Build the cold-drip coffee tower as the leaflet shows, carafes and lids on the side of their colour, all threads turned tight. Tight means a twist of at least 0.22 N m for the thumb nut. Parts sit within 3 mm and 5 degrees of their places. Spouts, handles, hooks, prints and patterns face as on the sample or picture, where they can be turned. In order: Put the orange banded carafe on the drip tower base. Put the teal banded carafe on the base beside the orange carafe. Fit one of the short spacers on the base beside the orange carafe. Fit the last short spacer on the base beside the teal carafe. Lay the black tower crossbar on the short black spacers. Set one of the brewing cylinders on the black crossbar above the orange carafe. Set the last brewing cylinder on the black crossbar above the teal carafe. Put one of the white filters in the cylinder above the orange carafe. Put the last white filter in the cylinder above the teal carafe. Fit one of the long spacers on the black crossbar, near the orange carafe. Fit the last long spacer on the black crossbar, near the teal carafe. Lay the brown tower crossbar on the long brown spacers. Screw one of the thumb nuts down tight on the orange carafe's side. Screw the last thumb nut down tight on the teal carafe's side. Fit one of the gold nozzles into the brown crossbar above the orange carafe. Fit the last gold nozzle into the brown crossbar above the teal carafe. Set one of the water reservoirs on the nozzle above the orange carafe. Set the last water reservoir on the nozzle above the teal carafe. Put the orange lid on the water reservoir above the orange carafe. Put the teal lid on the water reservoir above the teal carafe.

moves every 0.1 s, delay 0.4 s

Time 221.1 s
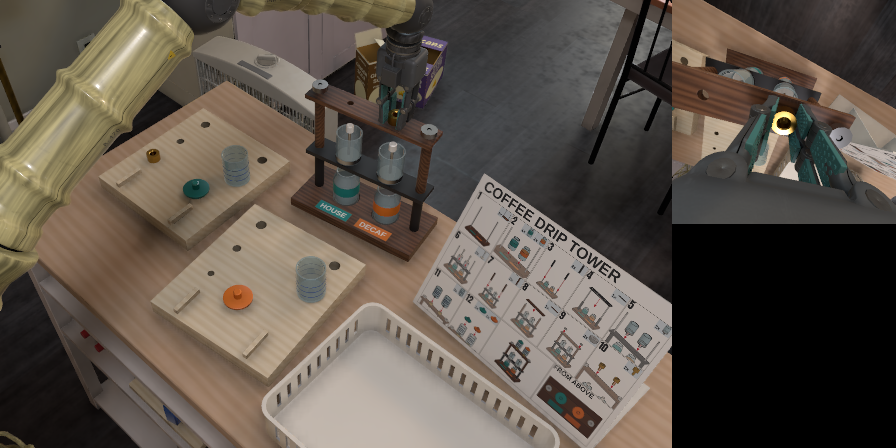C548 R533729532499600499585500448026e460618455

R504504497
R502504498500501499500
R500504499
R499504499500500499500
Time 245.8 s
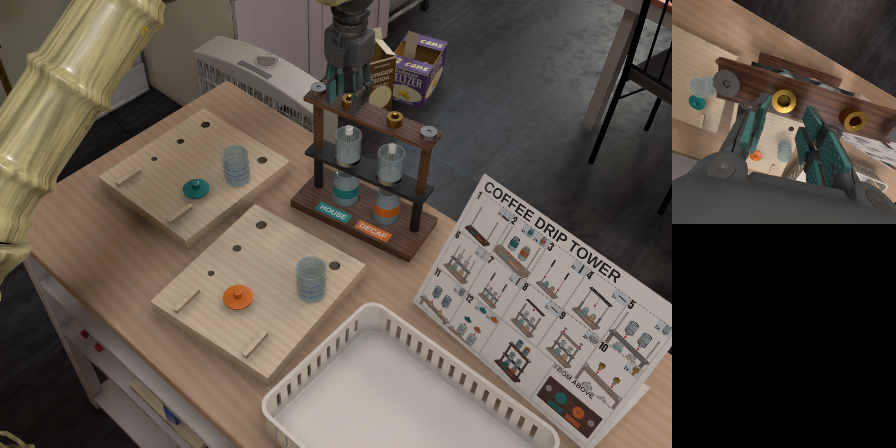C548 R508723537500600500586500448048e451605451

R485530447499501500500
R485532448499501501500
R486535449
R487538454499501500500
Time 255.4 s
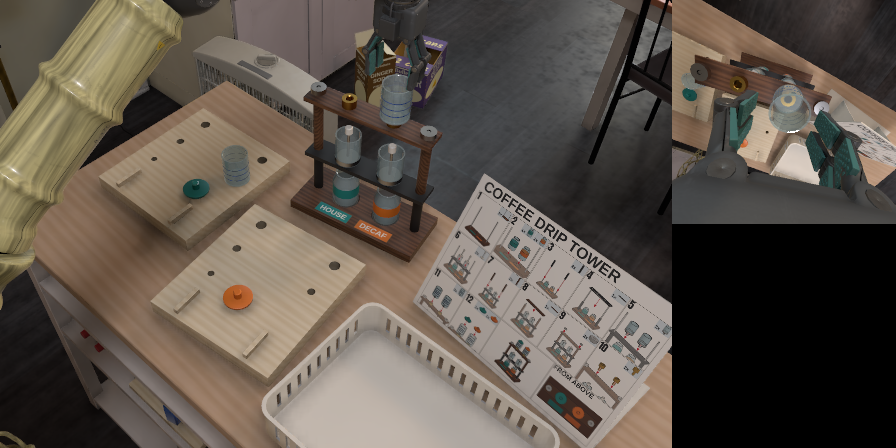C548 R529701532499600500586500449078e457603444

R445528517
R447532516500501501500
R449533515
R449535515500501500500
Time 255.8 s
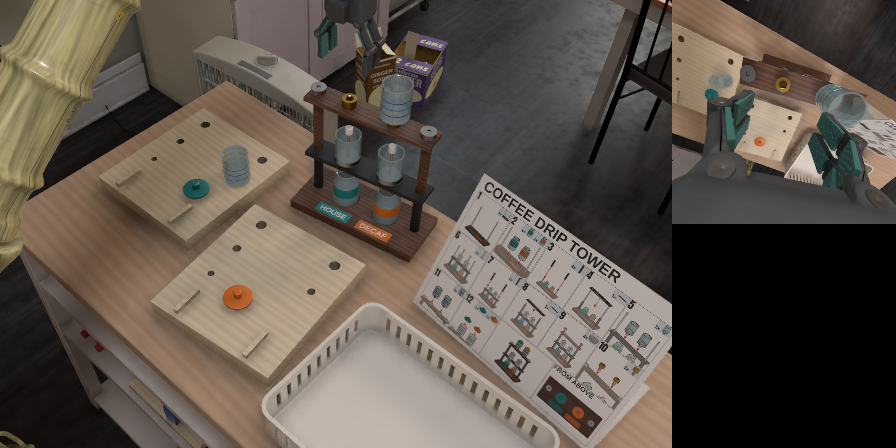C548 R506700538500600500585500448081e444595447

R450538515500501500500
R454541514500501500500
R457544513
R462549511500501500500
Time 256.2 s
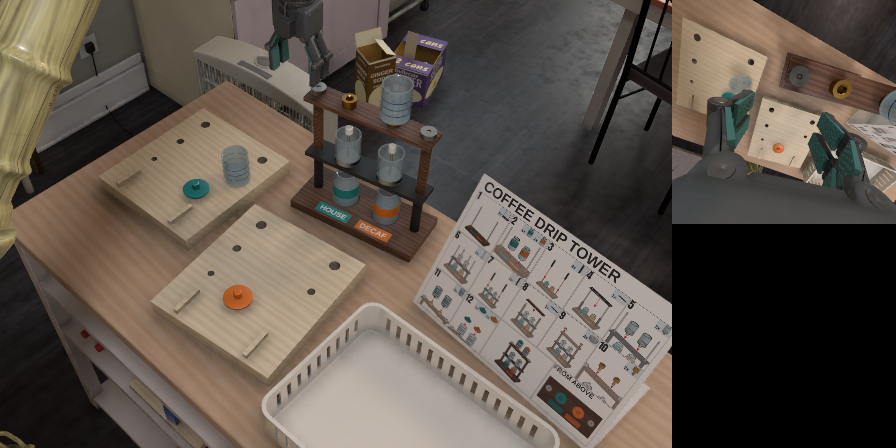C548 R483713545500600500585500447081e433595454

R466552510
R472555508
R478555506
R486551504
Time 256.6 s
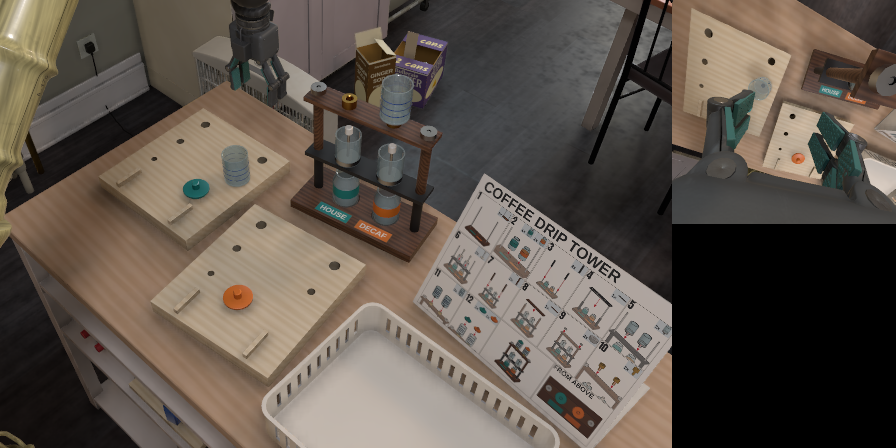C548 R462732551500600499584499445081e423600465

R492544502
R496532500
R498521500
R499512500
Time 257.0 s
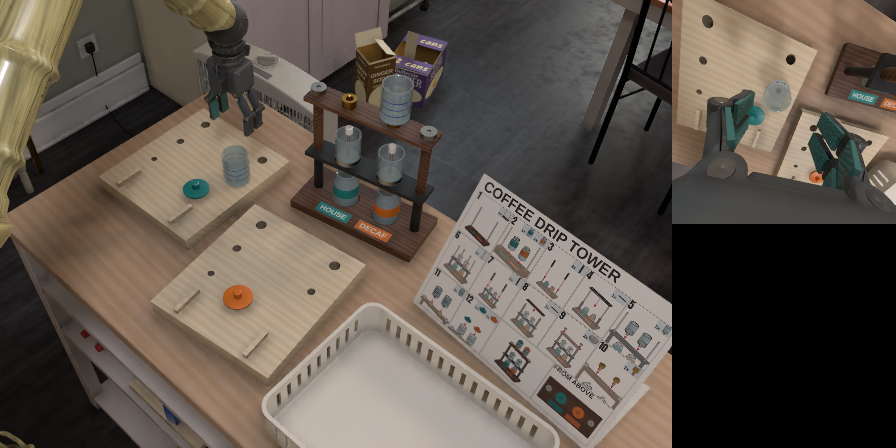C548 R449755554500600499583499445081e419612476

R500505500
hold
R500500499
hold
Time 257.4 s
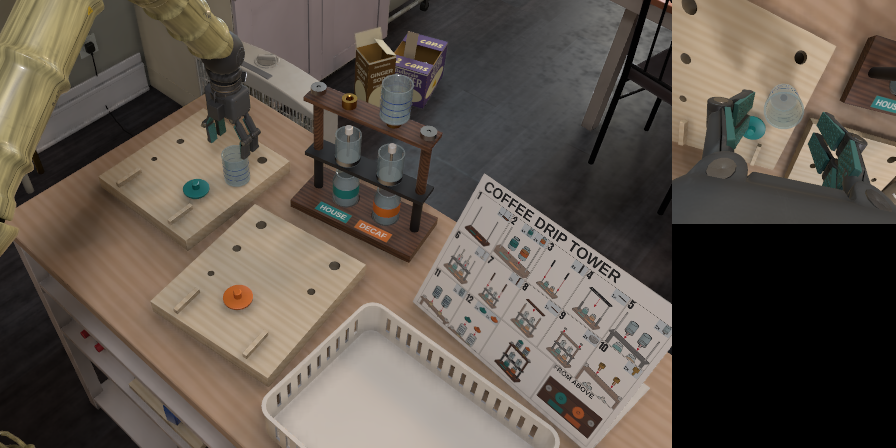C548 R447770555500600499583499445081e419622482

hold
hold
hold
R500500500
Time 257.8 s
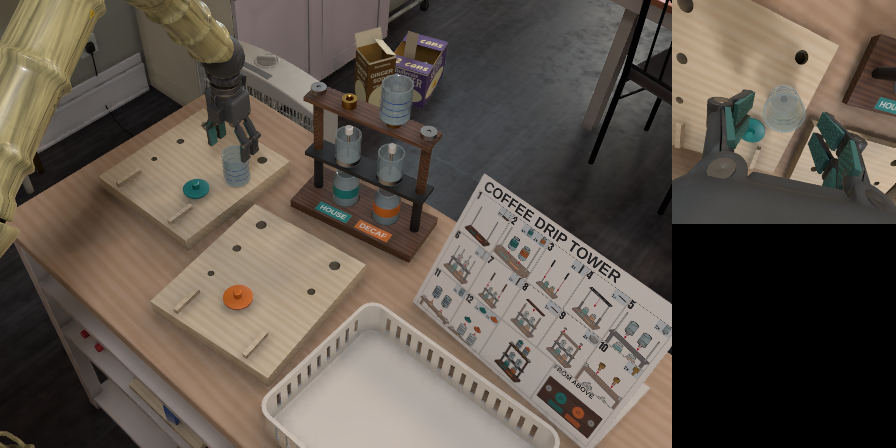C548 R447772555500600499583499445081e420623482

R501500500
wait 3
R499503500
R499508500
R499517500
R500523499
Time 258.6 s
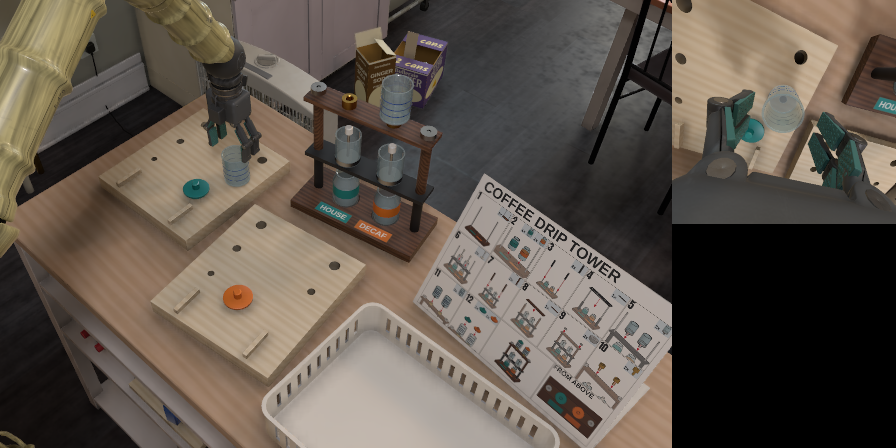C548 R448772555500600499583499445081e420623482

R500522500
R500517500
R500510500
R499505500500500500463
